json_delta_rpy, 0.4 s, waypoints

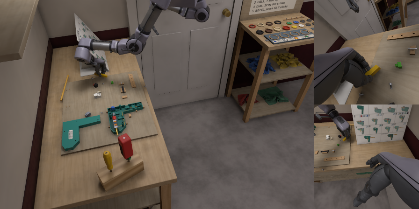R 222 -64 1049, -37 44 -82, 92 6 -39, 96, tips 15 -12 123, 26 105 124, 5 106 125, -16 106 122, -40 102 103. L 472 220 911, 0 0 -100, 24 97 0, 11, tips 15 -32 124, 22 -59 125, 5 -58 125, -12 -42 56, -28 -39 51. Base. Camera -216 1402 1846, 20 -71 -68, -97 -24 -4

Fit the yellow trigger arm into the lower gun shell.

{"right": {"position": {"x": -0.1, "y": -0.1, "z": 0.0}}, "left": {"position": {"x": -99.5, "y": 108.7, "z": 28.6}, "rotation": {"roll": 0.0, "pitch": 0.8, "yaw": 14.6}, "grip": 0.00, "thumb": {"thumb_x": 1.8, "thumb_y": -19.2, "thumb_z": -6.6}, "index": {"index_x": -1.0, "index_y": 9.5, "index_z": -3.6}, "middle": {"middle_x": 0.0, "middle_y": 10.6, "middle_z": -4.8}, "ring": {"ring_x": 0.2, "ring_y": 0.8, "ring_z": 0.4}, "little": {"little_x": 0.3, "little_y": 0.3, "little_z": 0.6}}, "base": {"forward": 0.0, "left": -0.2, "turn_left": 0.0}}
